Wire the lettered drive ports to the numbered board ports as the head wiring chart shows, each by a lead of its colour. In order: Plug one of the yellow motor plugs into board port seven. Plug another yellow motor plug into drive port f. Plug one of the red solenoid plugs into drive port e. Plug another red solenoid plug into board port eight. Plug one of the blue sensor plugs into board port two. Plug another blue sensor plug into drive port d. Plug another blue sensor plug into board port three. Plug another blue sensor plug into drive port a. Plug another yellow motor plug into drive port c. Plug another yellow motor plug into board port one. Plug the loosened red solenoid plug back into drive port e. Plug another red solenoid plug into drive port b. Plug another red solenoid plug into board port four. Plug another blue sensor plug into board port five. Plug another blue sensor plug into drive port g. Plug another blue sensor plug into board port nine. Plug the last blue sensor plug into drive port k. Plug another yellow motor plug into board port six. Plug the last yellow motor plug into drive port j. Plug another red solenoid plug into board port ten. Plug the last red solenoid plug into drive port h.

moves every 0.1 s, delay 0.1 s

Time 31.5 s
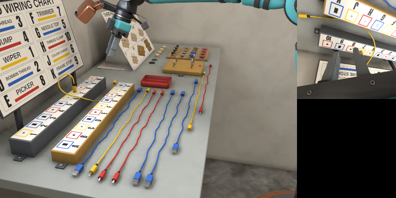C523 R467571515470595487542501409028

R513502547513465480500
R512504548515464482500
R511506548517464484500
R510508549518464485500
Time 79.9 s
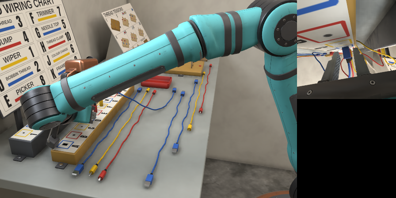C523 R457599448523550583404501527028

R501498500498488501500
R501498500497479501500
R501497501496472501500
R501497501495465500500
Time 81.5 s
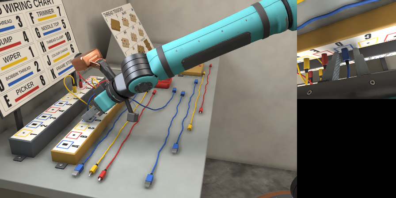C523 R456600448431568524467501405022

hold
hold
hold
R500498500500499500500
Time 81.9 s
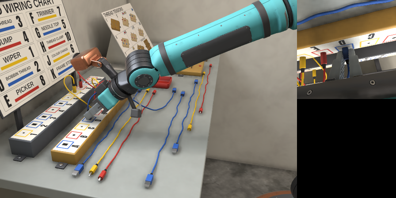C523 R456600448430568519474500403011

hold
hold
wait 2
R501495500
R501492500
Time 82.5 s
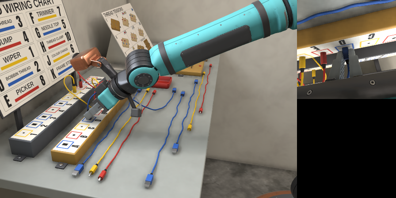C523 R456600448430569519475501403011

R501488500
R501485500
R501483500
R500484499
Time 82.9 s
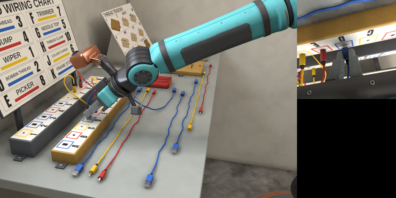C523 R456597448430569519475501403011

R494484495500501500500
R487482490
R474480483500502500500
R461480478
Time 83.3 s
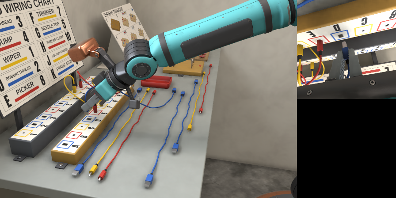C523 R453591446430568519474500403011

R447482473
R438486472
R439495474500499500500
R446503478500498500500
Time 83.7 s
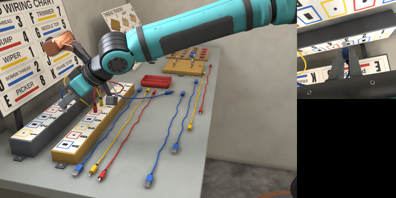C523 R438586439430569520473501404011

R461510485
R474512491
R487509496
hold
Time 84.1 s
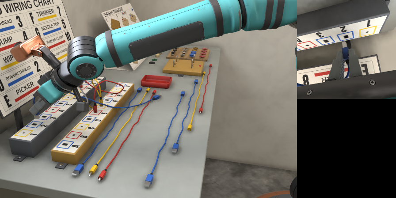C523 R421590432430569519474501403011

hold
hold
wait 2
R501498502
hold
